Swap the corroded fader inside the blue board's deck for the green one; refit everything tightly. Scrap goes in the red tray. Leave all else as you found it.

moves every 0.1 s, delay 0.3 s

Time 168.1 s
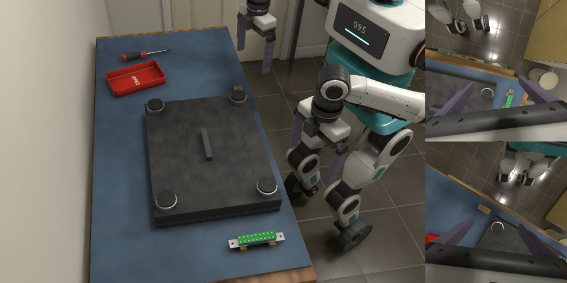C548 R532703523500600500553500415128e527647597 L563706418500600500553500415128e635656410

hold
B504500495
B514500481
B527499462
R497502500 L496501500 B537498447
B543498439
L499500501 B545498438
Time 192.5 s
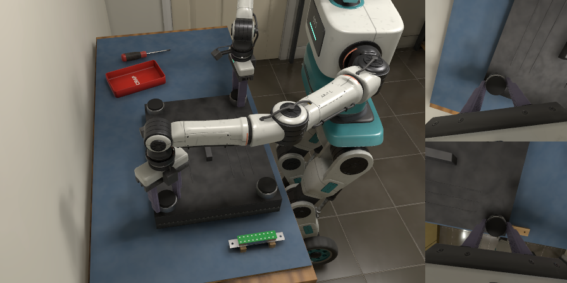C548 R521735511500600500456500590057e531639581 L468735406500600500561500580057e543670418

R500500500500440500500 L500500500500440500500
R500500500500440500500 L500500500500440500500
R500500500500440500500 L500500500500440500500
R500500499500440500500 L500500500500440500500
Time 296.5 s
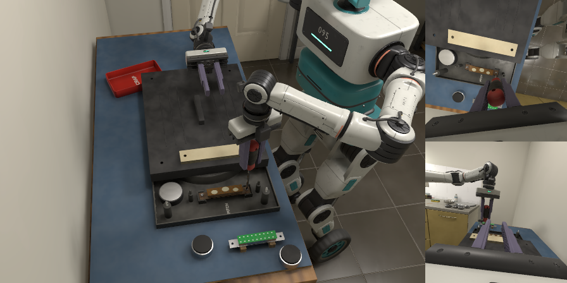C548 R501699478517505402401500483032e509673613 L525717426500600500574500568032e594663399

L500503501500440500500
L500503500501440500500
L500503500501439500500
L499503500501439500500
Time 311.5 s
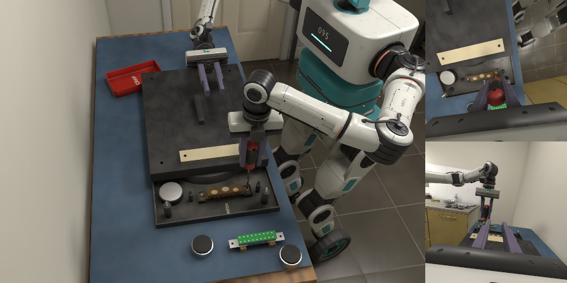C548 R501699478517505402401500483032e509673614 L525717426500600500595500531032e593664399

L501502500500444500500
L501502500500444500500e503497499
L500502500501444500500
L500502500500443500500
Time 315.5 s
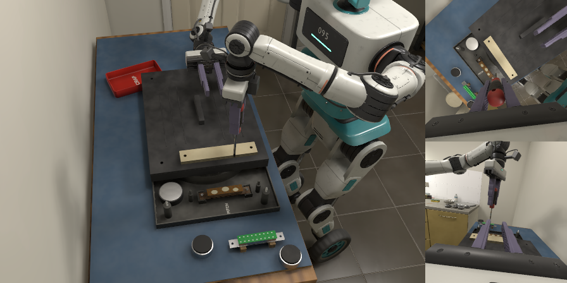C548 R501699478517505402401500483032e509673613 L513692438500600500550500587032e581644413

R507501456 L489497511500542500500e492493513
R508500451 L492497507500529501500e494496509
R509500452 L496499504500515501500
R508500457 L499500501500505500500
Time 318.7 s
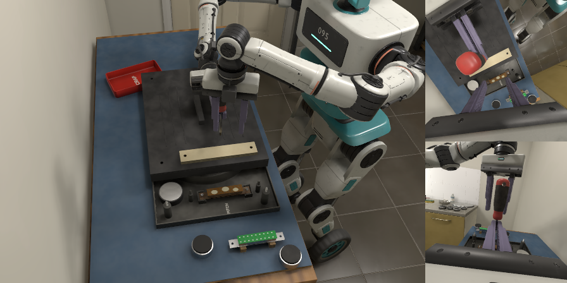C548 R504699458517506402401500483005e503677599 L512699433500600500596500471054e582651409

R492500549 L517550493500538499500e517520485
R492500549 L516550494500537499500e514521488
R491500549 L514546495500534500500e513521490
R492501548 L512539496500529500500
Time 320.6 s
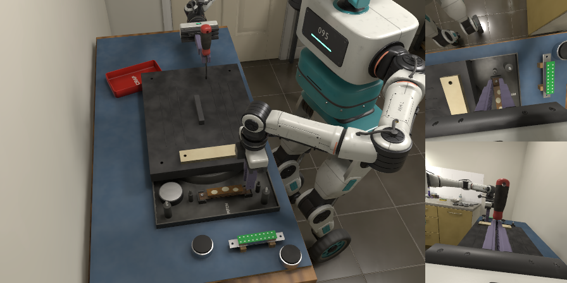C548 R494699518517506402401500483005e530673638 L526740426500600500517500402018e595670398

L500513500500500500497
L500508500
L500503500
hold
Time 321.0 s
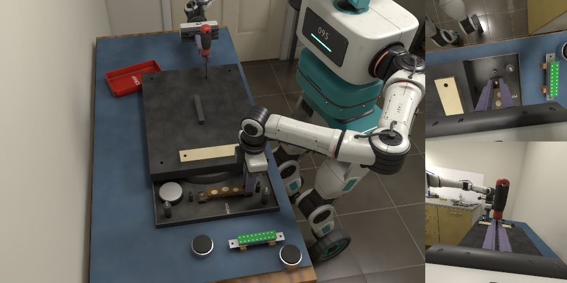C548 R494699517517506402401500483005e530673638 L525745426500600500517500402018e595672398

hold
hold
hold
L500500500500500500497
hold
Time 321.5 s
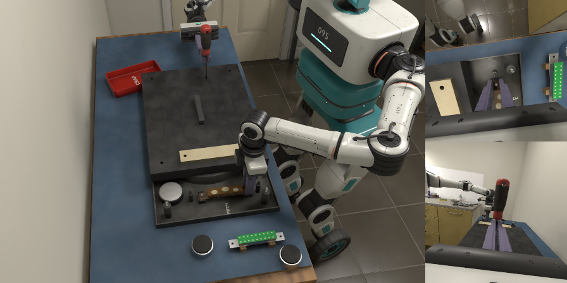C548 R494699518517506402401500483005e530673638 L526747426500600500517500401018e595672398

L500500500500500500497
hold
L500500500500500500497
hold
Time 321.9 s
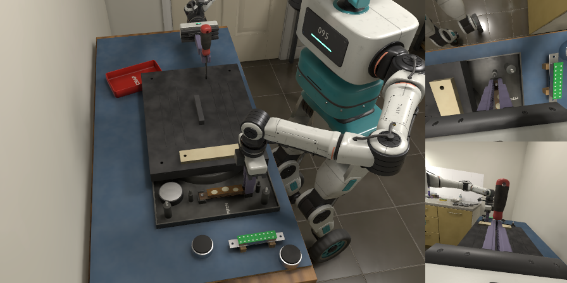C548 R494699517517506402401500483005e530673638 L526747426500600500517500402009e595672398

L500495500
L500486500
L501478494
L504473484
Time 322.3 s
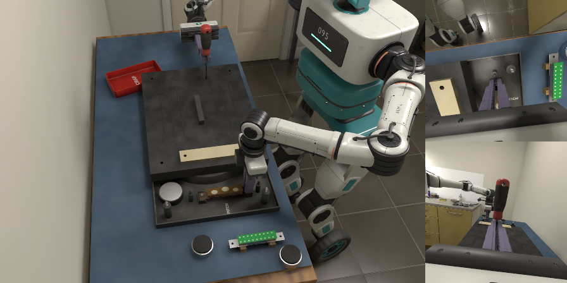C548 R494699517517506402401500483005e530673638 L526747426500600500517500402008e595672398

L507477471
L511489459
L517498452
L524501453
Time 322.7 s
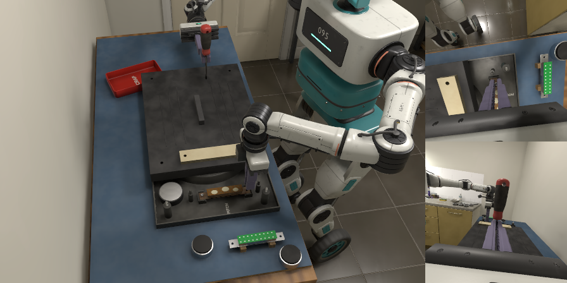C548 R494699518517506402401500483005e530673638 L526737421500600500517500401008e599668396

L529500456e534498491
L532500458
L528505464
L521514474
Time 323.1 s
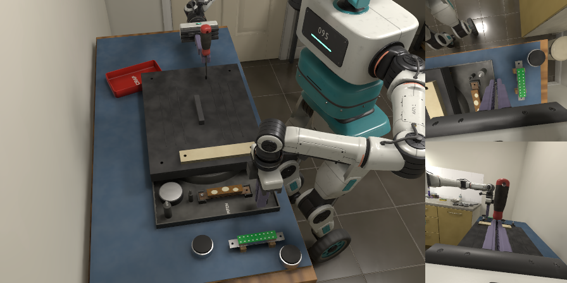C548 R494699517517506402401500483005e530673638 L535735402500600501517500401008e611669392

R499500500 L512515486
L504509495
L500503499
hold
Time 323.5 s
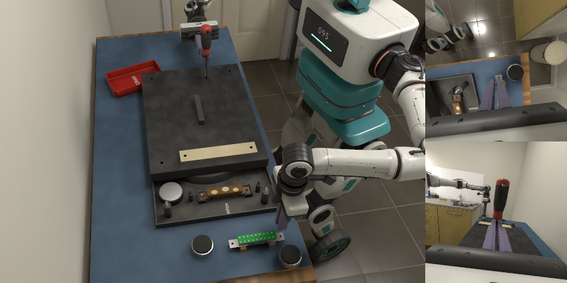C548 R494699517517506402401500483005e530673638 L546739388500600501517500401008e621671390

hold
hold
hold
hold
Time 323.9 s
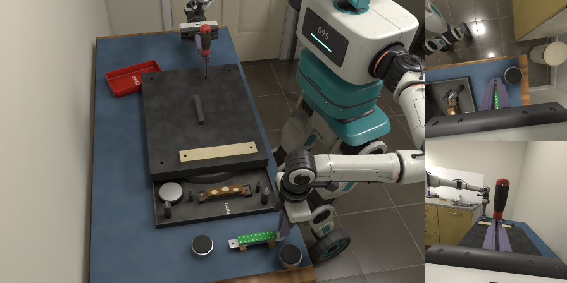C548 R494699518517506402401500483005e530673638 L546740387500600500517500401008e621671390

L500507501
L500513501
L500515501
L500512500
L500507500
L500503500500500500511
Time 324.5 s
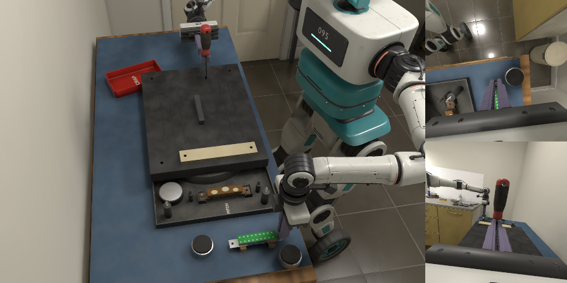C548 R494699517517506402401500483005e530673638 L546745388500600500517500401008e621672390

hold
hold
hold
hold
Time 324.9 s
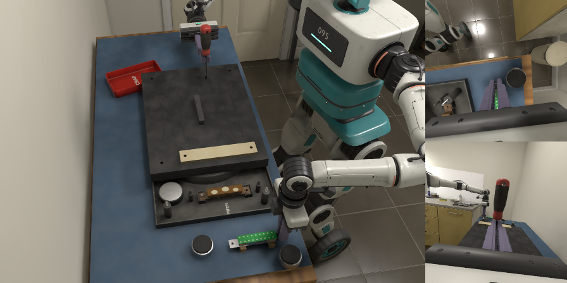C548 R494699518517506402401500483005e530673638 L546747388501600500517500401011e621673390

hold
L500483499
L497469501
L484472510
L469484519500500500500
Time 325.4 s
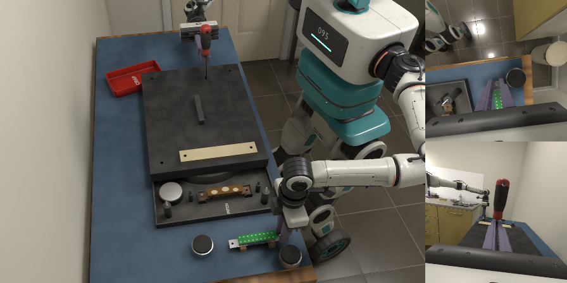C548 R494699517517506402401500483005e530673638 L546744388500600500517500401019e621672390

L458494525
L454501527e453495513
Re500498500 L453505528
L452504528
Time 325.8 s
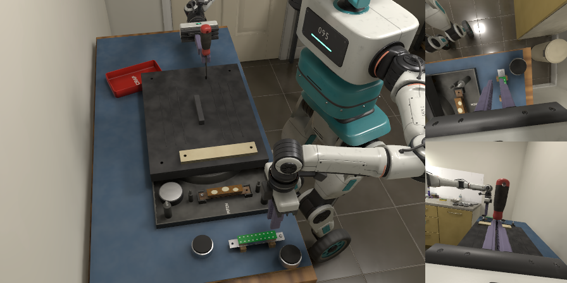C548 R494699517517506402401500483005e530673638 L534736394500600500517500402019e609670392

L452505528
L453505527
L453504527
L455504526
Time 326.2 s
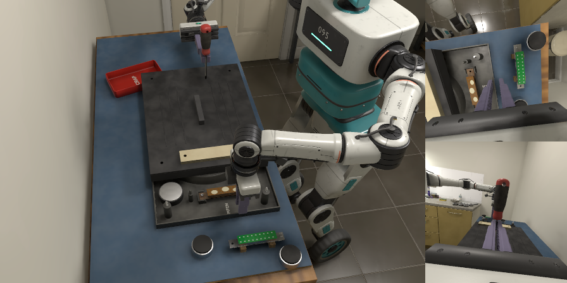C548 R494699518517506402401500483005e530672638 L514738407501600500517500401019e588668401

L463504522
L473503515
L485501507
L494500502
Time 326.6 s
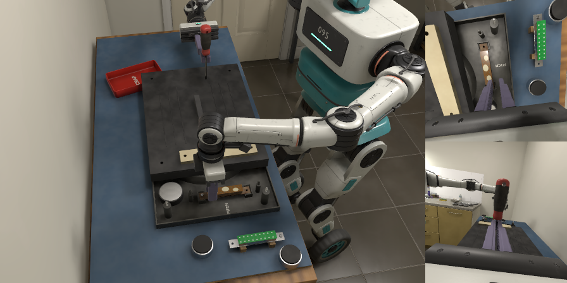C548 R494699518517506402401500483005e530672638 L495740418501600500517500401019e570670417

hold
L500500500
hold
hold
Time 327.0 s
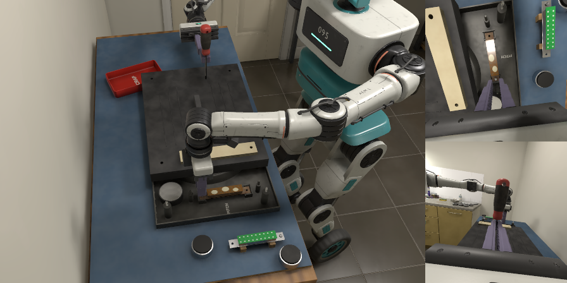C548 R494699518517506402401500483005e530672638 L491740420500600500517500401019e566671422

hold
L500507500
L500513501
L500516501
L499513500500500500497
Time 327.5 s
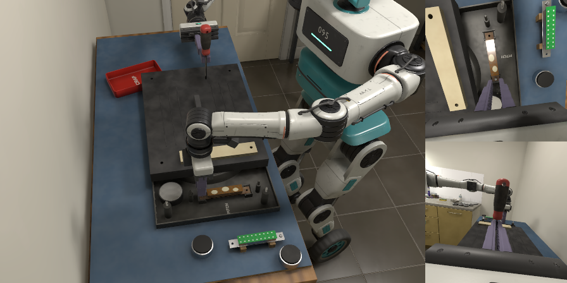C548 R494699518517506402401500483005e530672638 L491740420500600500517500401019e566671421

L500508500
L500503500
hold
L500500500500500500497
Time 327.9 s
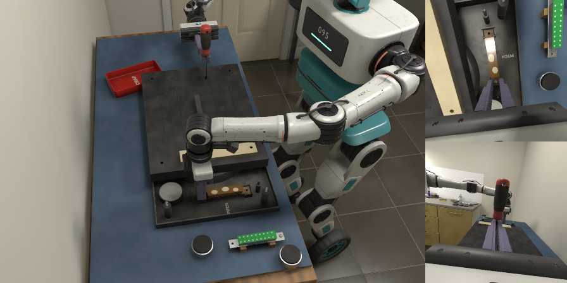C548 R494699518517506402401500483005e530672638 L491746420500600500517500402019e566674422

hold
L500500500500500500497
hold
L500500500500500500497
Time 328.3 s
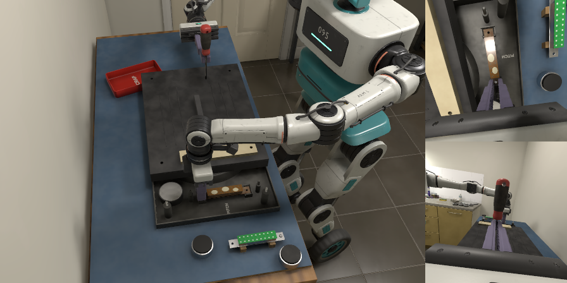C548 R494699518517506402401500483005e530672638 L491747420500600500517500402014e566674422

hold
hold
L500491500
L500481500500498500500
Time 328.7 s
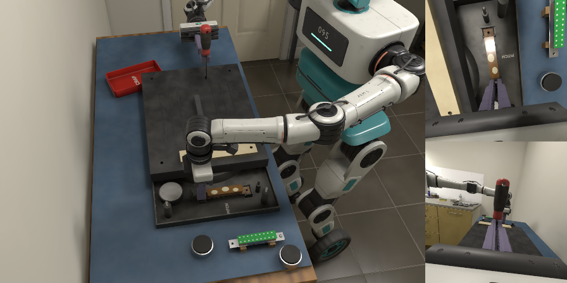C548 R494699518517506402401500483005e530672638 L491747420500600500517500402008e566674422

L502474497500486500500
L504475493500472500500
L506483489500459500500
L507494488500450500500
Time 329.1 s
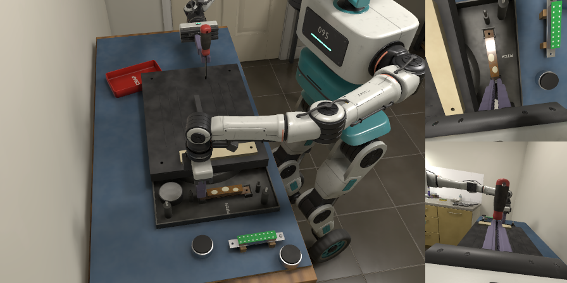C548 R494699518517506402401500483005e530672638 L491741420500600500521500402008e566671421

L507499487500447500500
L507500487500447500500
L507500487500447500500
L507500487500446500500
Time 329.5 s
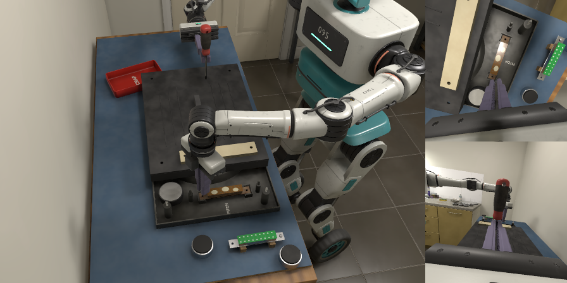C548 R494699518517506402401500483005e530672638 L494735416500600500575500434008e569668418

L507500487500446500500
L507500488500447500500
L507500487500447500500
L507500487500446500500
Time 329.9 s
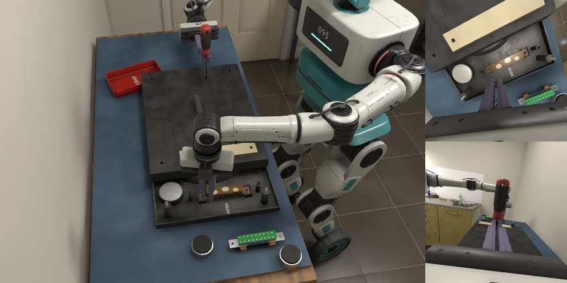C548 R494699518517506402401500483005e530672638 L497735410500600500600500509008e572668415

L507500487500446500500
L507500487500447500500
L507500487500447501500
L507500487500446501500
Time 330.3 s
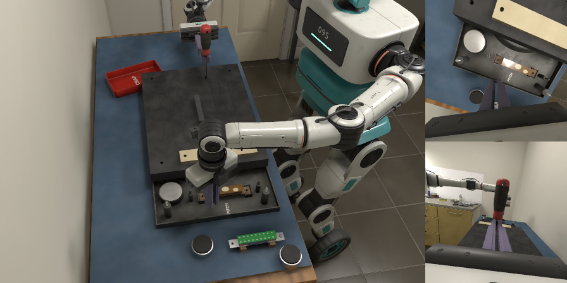C548 R494699518517506402401500483005e530672638 L500735404500600500563500578008e574668412

L507500487500446500500
L506500488500447500500
L506500488500447500500
L507500487500446500500
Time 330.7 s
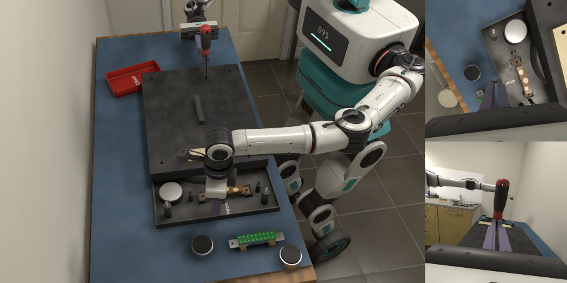C548 R494699518517506402401500483005e530672638 L503735399500600500488500599008e577668409

L507500487500446500500
L507500487500447500500
L507500487500447500500e504496497
L507500487500446500500
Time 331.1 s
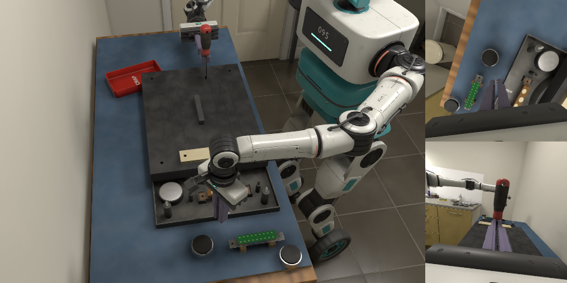C548 R494699518517506402401500483005e530672638 L505735393500600500420500560008e580668407

L507499487500446500500
L507500488500447500500
L506502489500447500500
L505504490500446500500
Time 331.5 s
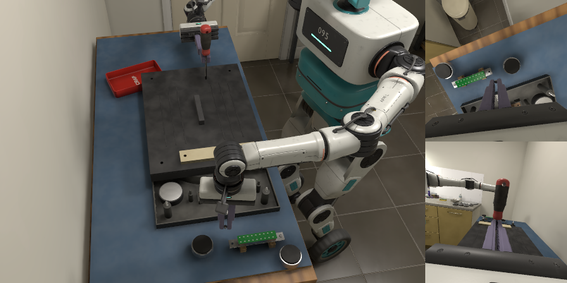C548 R494699518517506402401500483005e530673638 L508735387500600500401500484008e582667406

L504506492500446500500
L503508494500448500500
L502510497500453500500
L501509499500461500500
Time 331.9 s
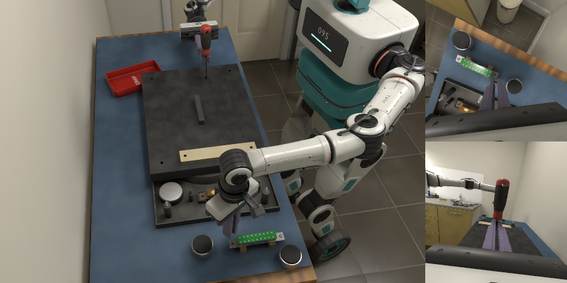C548 R494699518517506402401500483005e530673638 L511736383500600500443500418008e583668405

L500505500500477500500
L500502500500491500500
hold
hold
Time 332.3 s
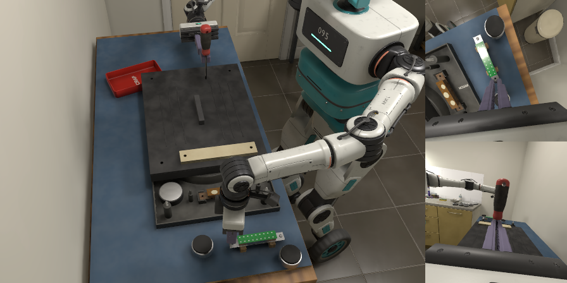C548 R494699518517506402401500483005e530673638 L512740381500600500503500400008e583669405

hold
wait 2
L500507501
L500513502
L501515501
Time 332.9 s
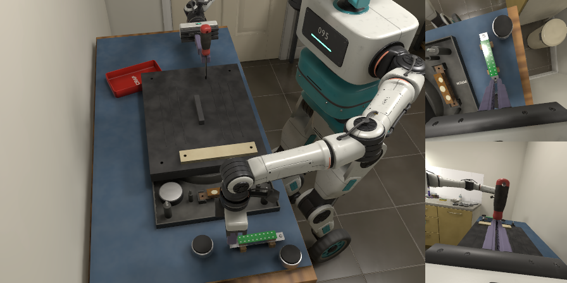C548 R494699518517506402401500483005e530673638 L511740381500600500506500400008e583669405

L500511500500499500500
L500507500
L500504500500500500511
hold
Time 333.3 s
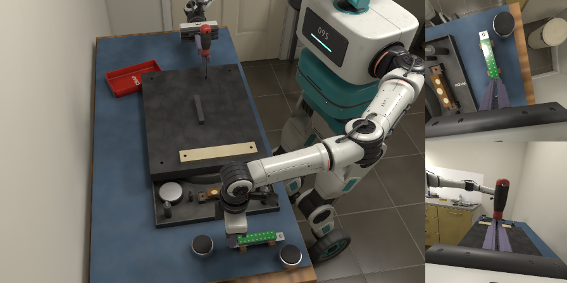C548 R494699518517506402401500483005e530673638 L512745382500600500506500400008e583672405

hold
hold
hold
hold
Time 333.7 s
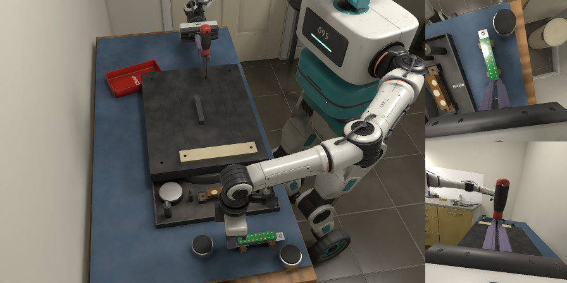C548 R494699518517506402401500483005e530673638 L512747382500600500507500400008e583672405

hold
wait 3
L500484500
L500469502500503500500
L499469510500519500500
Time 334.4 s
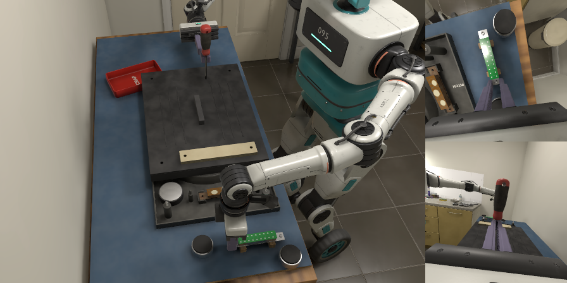C548 R494699518517506402401500483005e530673638 L512747382500600500507500400019e583672405

L498479519500537500500
L498489524500547500500
L498495527500551499500
L498498527500553499500e502496500
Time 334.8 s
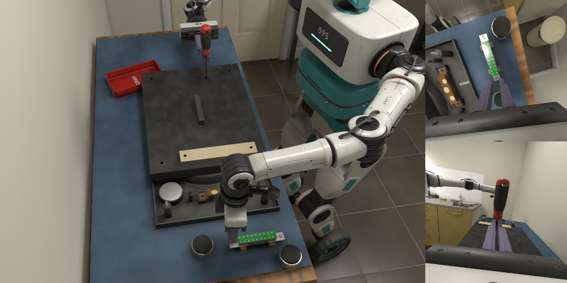C548 R494699518517506402401500483005e530673638 L511736385500600500487500401019e584667404

L497498528501553500500e501496500
L498499527501553500500e501498500
L498499527500553500500
L498499527500553500500
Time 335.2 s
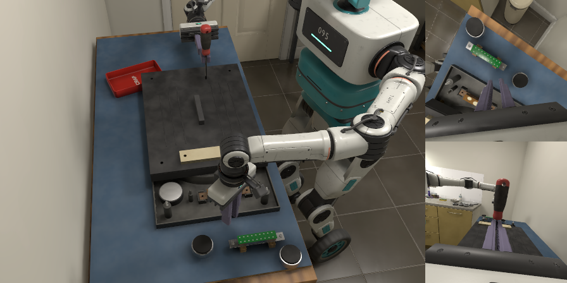C548 R494699518517506402401500483005e530672638 L510734396500600499422500438019e585665403

L498498528500553500500
L498499528500553500500
L498499527500553500500
L498500526500554499500
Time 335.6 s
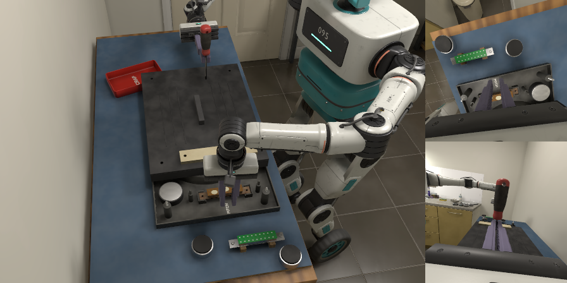C548 R494699518517506402401500483005e530672638 L509733408500600500401500512019e585665404

L498502523500553499521
L498507516501546500500
L499510508501538500500
L500508503500523500500
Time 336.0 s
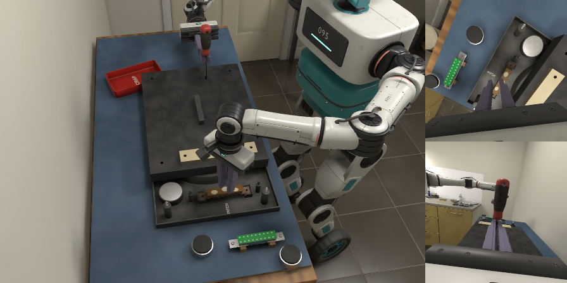C548 R494699518517506402401500483005e530672638 L509733420500600499440501580019e582666406

L500504501500509500500
hold
hold
hold
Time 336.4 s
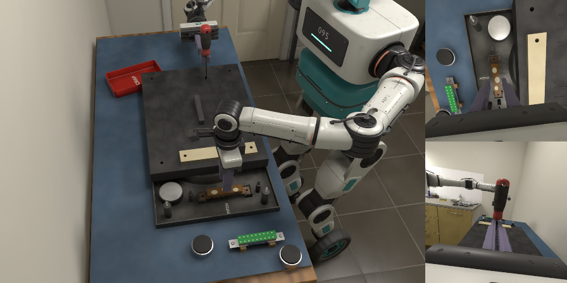C548 R494699517517506402401500483005e530672638 L508736423500600500483500598040e581667406

hold
hold
L500512500
L500524500
L501528500
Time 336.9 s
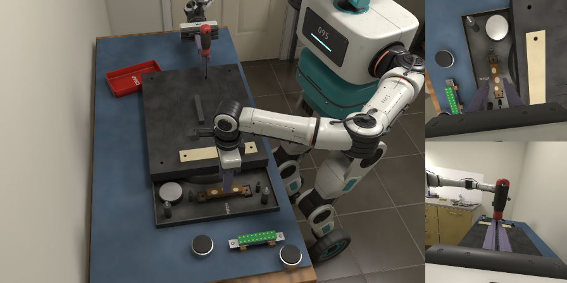C548 R494699518517506402401500483005e530672638 L508736423500600500483500599040e581667406

L500523500
L500513500e501502500
L500504500
hold
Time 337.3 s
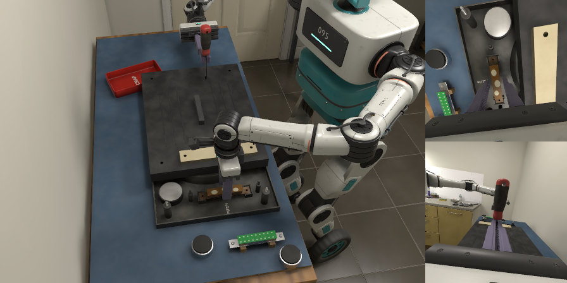C548 R494699518517506402401500483005e530672638 L508747423500600500483500599040e581672406

L500500500500500500478
hold
L500501500
hold
hold
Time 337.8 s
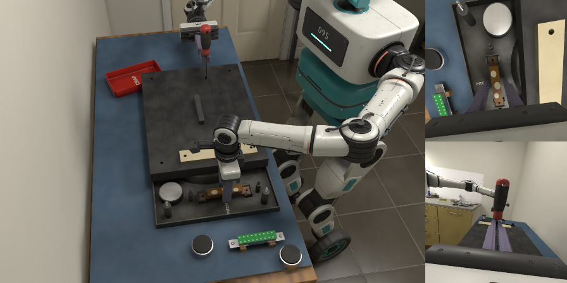C548 R494699518517506402401500483005e530672638 L508748423500600500483500599040e581672406

hold
L500501500500500500493
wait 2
L500491500
L500479500
L500464500
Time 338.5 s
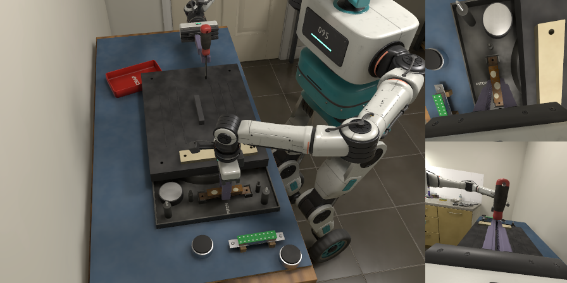C548 R494699518517506402401500483005e530672638 L508748423500600500483500599023e581672406

L500457502500502500500
L496458511500512501500
L491465523500524501500
L487479535500537502500
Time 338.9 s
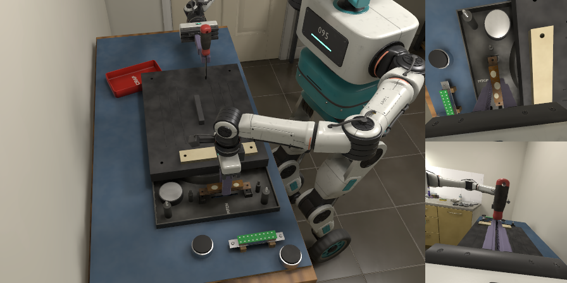C548 R494699518517506402401500483005e530672638 L508737423500600500483500599023e582666406

L483491543501546503500
L483498546502549504500
L483498547503549504500
L484498547503550503500
